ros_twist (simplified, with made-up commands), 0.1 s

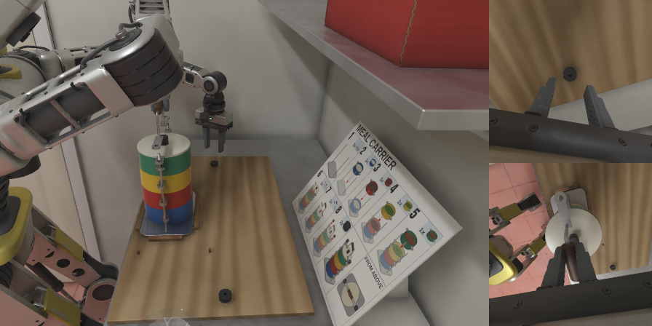R 355 -25 314, 0 0 -100, 96 -28 0, 17. L 538 168 87, 0 0 -100, -66 75 0, 42. Base. Camera 262 -791 599, 32 81 -50, 94 -35 4

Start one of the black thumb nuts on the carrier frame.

right_twist: {linear: {x: 0.006, y: -0.009, z: -0.018}, angular: {x: 0.00, y: 0.00, z: 0.00}}
right_gripper: {position: 0.000}
left_twist: {linear: {x: 0.000, y: 0.000, z: 0.000}, angular: {x: 0.00, y: 0.00, z: 0.00}}
left_gripper: {position: 0.042}
cmd_vel: {linear: {x: 0.000, y: 0.000}, angular: {z: 0.00}}
